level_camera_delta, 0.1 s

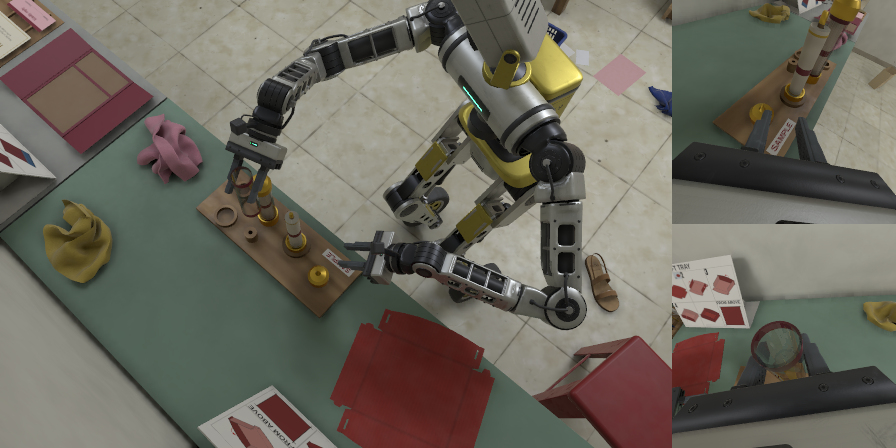R -202 1038 547, -36 54 -76, -90 0 43, 43. L 21 1218 477, -81 53 26, 30 0 95, 34. Camera 1333, 0 91 42, 100 0 0

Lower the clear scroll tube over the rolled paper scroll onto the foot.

R542469491500500500490 L500500500
